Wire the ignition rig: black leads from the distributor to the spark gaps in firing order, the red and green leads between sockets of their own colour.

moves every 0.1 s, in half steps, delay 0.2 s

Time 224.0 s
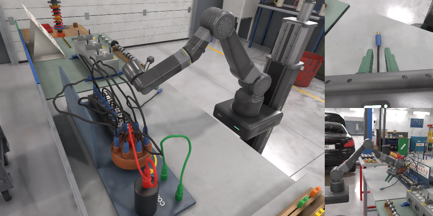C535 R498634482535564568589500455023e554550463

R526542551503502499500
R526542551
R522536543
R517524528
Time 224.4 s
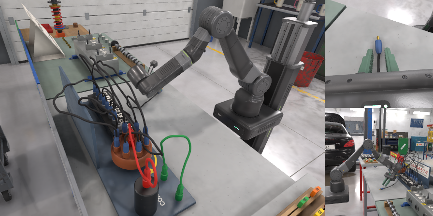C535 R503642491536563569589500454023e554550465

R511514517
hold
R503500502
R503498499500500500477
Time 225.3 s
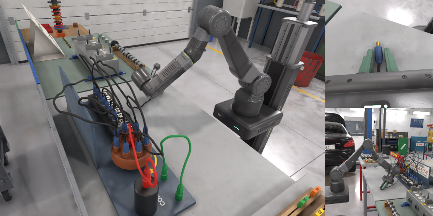C535 R506647497536563569589500454015e553550468

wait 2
R501480496495500504500
R496460485486502507500
R490440457470508516500
R479432426457512525500
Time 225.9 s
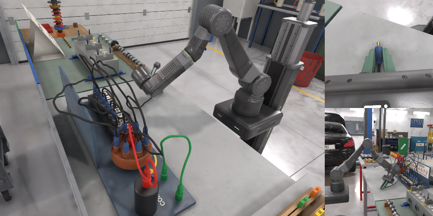C535 R505644496535565567589500454014e554549468

R468438393450512532500
R459452370445514536500
R455462358441514538500
R454466352443514539500
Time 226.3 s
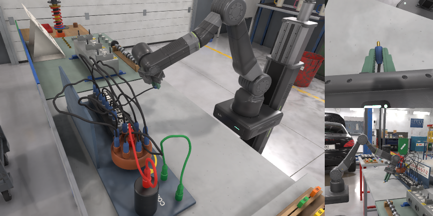C535 R500632478524588541585501447014e564539471

R452470351444514542500
R448470350445514543500
R446468354446514546500
R443468354447514547500
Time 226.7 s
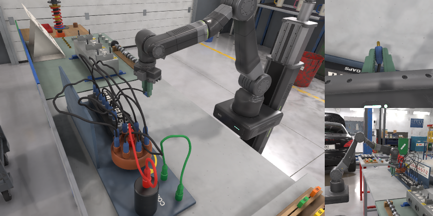C535 R489625447498600500578501438014e573534470

R438472361450514546500
R435478373455512542500
R442496402465510535500
R455512434477508523500
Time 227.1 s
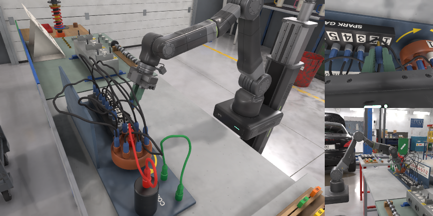C535 R477619416465588467571501429014e578532467

R473524465488504514500
R489524488
R499514497
hold
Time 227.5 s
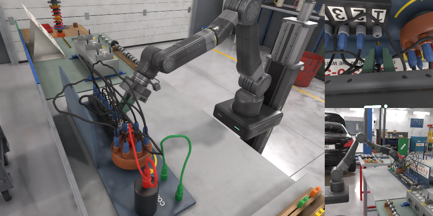C535 R468621404451576457567501426014e574536462

hold
hold
hold
hold
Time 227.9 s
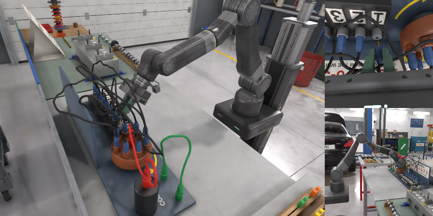C535 R468622403451576457567501426014e574536461

hold
hold
hold
hold
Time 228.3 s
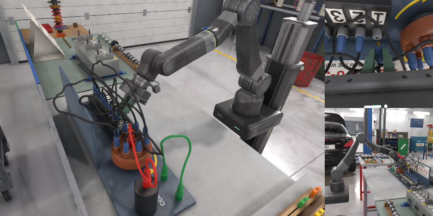C535 R468622403451576457567501426014e574536461

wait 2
R499504502
R498508503498500499500
R499510504
R501510503
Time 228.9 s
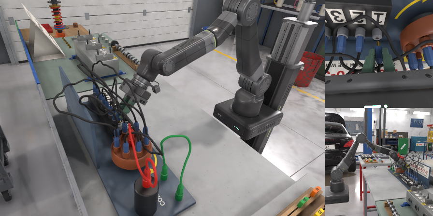C535 R468623403451576457568501426014e573536461

R502514501
R502518501
R502520501
R502528501
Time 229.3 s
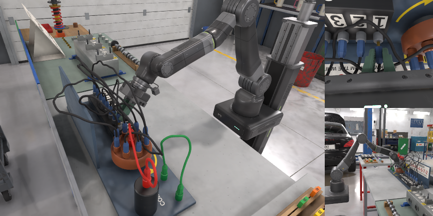C535 R468625404452576456567500426014e572537461

R500536500503500495500
R500538500
R500546500506500494500
R500552500507500493500
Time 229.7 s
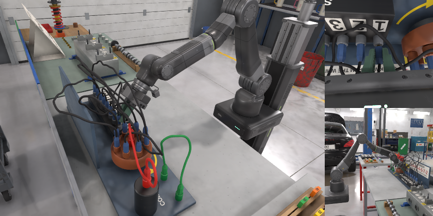C535 R468627404451575455567501426014e571538460

R500552500
R500544500
R500532500
R500520500504500493500
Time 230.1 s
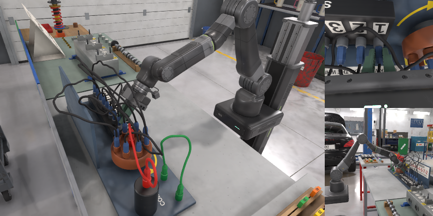C535 R468628404450574456567501426014e571538460

R502506501502500497500
R502496501
R502494501
hold
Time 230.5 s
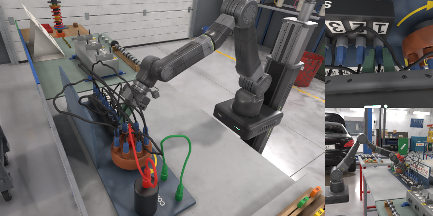C535 R468628404451575456567501426014e571538460

hold
R502494501499500502510
R502494501499500502509
hold
hold
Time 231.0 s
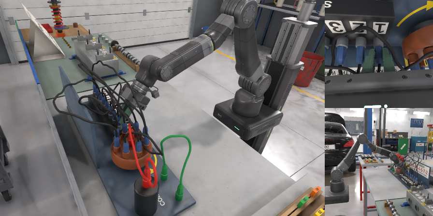C535 R468628404452576456567501426014e571538460

hold
hold
R506494506
R514482512
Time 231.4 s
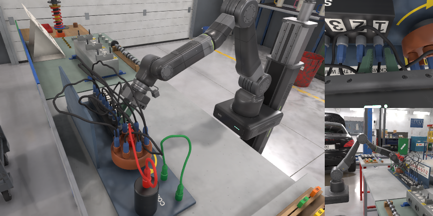C535 R467628404451575456567501426023e572538460

R529460524501500498500
R547436538502502497500
R567418547504504493500
R589416547508508491500
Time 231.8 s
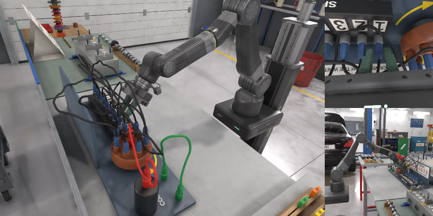C535 R470624406452576456567501426023e575535463

R607424537510510488540
R623438524512510486540
R633454513512510486540
R639466503510512485540
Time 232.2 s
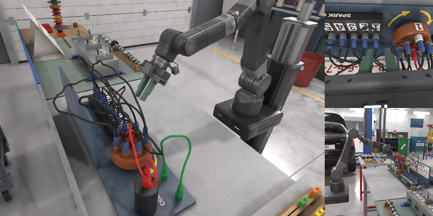C535 R488607415454581463564500423023e593524473

R639474496510510485540
R634478493509510487540
R614484494508508488523
R583488495506504492500
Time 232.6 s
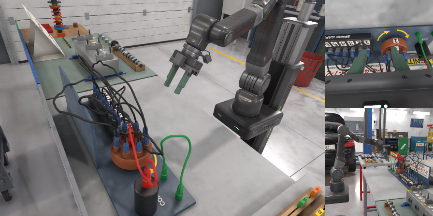C535 R517599417460587472557500418061e612518483

R548494496502502494500
R521498497
R506500499
hold
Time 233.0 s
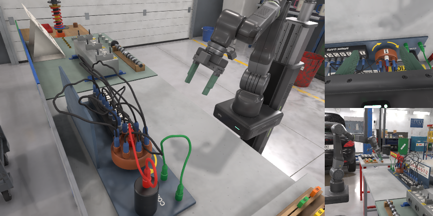C535 R535596416464590477554500416084e620517490

hold
hold
hold
hold
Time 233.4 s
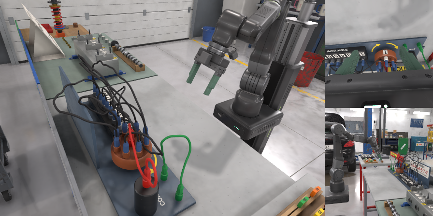C535 R536596415465591477554499416084e621517490

hold
hold
hold
hold
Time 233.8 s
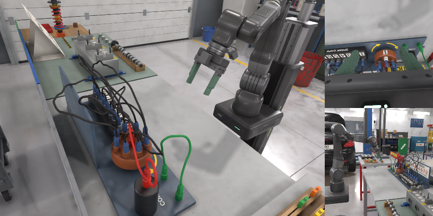C535 R536596415465591477554499416084e621517490

done
